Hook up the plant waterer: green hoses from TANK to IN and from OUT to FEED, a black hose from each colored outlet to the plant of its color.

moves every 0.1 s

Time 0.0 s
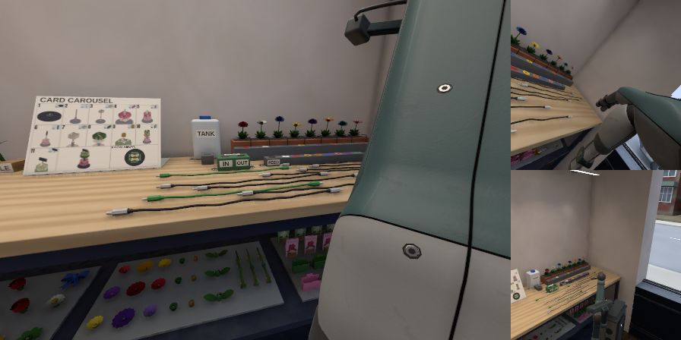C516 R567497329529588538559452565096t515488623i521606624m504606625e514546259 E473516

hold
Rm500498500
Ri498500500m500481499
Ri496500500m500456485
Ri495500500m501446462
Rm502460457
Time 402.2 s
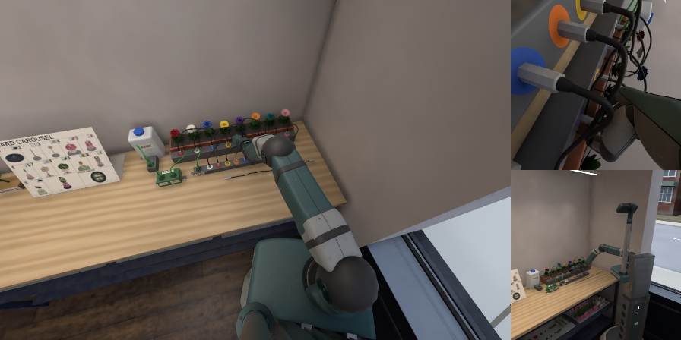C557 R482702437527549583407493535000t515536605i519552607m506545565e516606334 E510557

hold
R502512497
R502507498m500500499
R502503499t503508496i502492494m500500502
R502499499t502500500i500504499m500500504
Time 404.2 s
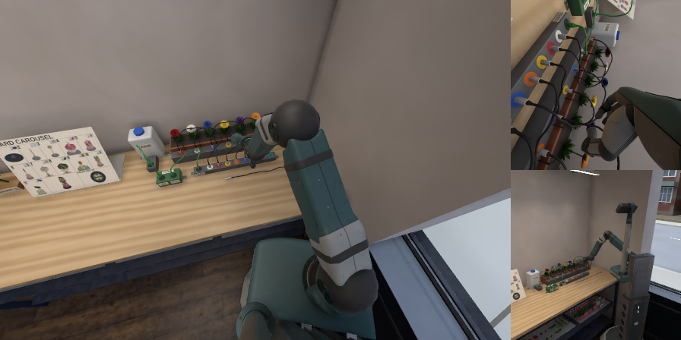C557 R489673409526561575408493538011t518528607i518565608m506544574e521564318 E510557

R561499499490515505500
R563505504491516505500
R564506504492516505500
R564506503492516505500
R564507503492517506500
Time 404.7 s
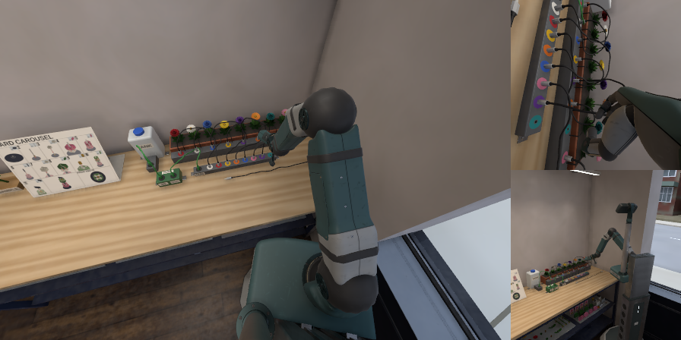C557 R522675408538575554423493564011t518528607i518565608m506544574e535560319 E510557

R563507504492517506500
R563507504492517506500
R563509503493517506500
R563511502494517506500
R560519503494516506500
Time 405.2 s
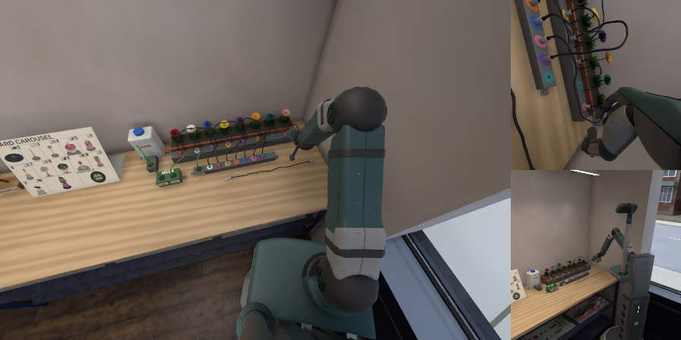C557 R552680409542585532446495584011t518528607i518565608m506544574e550561322 E510557

R555528503495515505500
R548538502496513505500
R540545501497511504500
R533547501498509503500
R528545501498507503500
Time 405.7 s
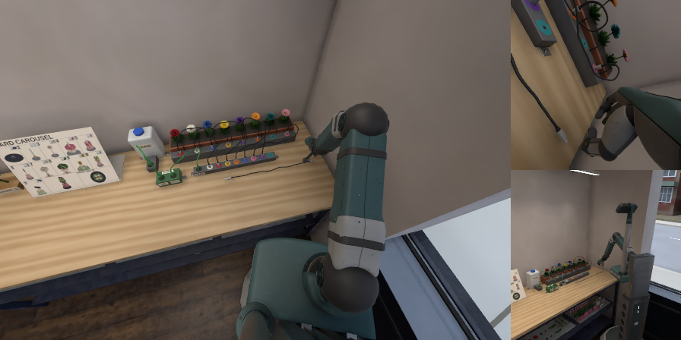C557 R579702410538592513471499596011t518528607i518565608m506544574e562578330 E510557

R520535500498505502500
R513523500499503501500
R507511500500502500500
hold
R500501499
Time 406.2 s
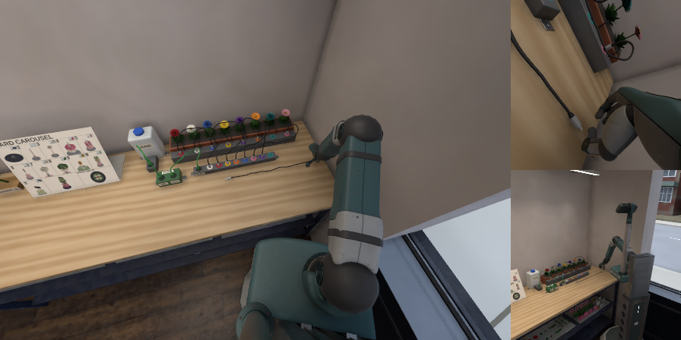C557 R586713410537593508477500597011t518528607i518565608m506544574e566588333 E510557

R500500499
R499501500500500500500
R494508499
R490516498500499500500
R491519498500499500500
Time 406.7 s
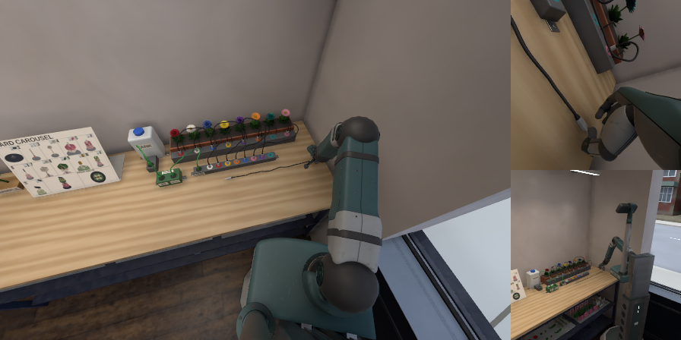C557 R584717409536593509476500597011t518528607i518565608m506544574e565590334 E510557

R493518498500499500500t500504500i501495500
R496513500
R498509500t500504500i501495500
R499505499i500495500
Rt500502500i500495500
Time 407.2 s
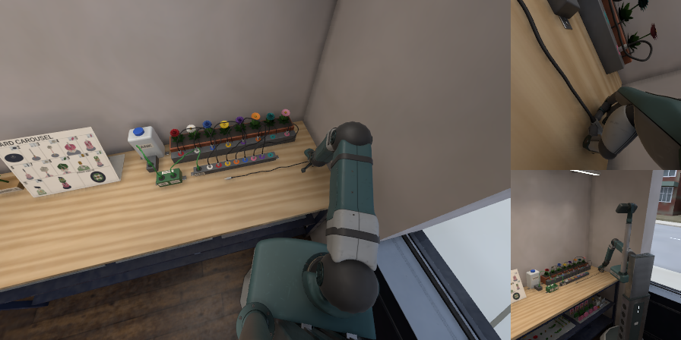C557 R582724409536593509475500597004t518533607i518559608m506544574e565596336 E510557

R500501499t500498499i499500500
R500502499t500500499i500499499m500500498
Rm500500497
Rt500503499i500498499m500500497
Ri500498500m500500497
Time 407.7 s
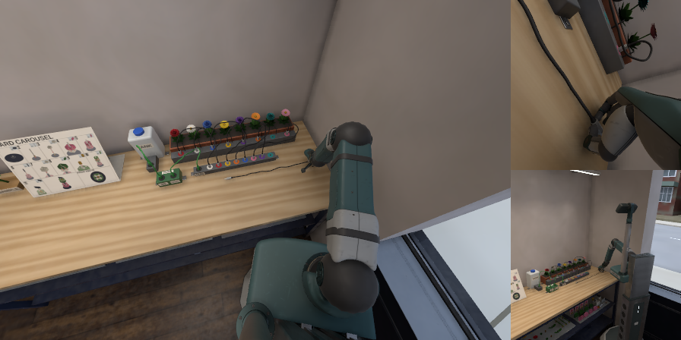C557 R582724409536593509475500597003t518532606i518558607m506544572e565596336 E510557

R501502499500499499500m500500497
R501502499503494494500t500501500
R500502499505489488500
R500502499506487486500
R500502499506487485500
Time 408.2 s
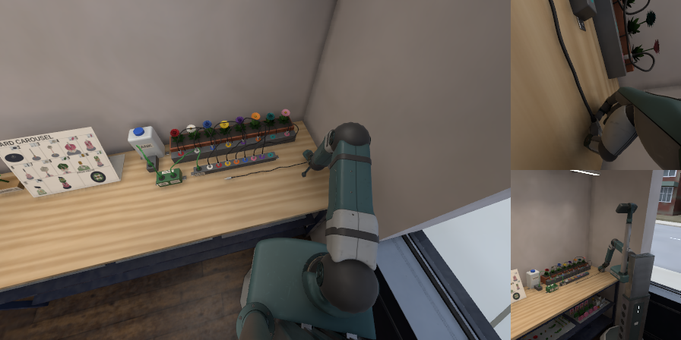C557 R582723409547586521462498592002t518534606i518558607m506544569e564597336 E510557

R500502499506487484500
R500503499506488485500
R501503499504493490500
hold
R501502500
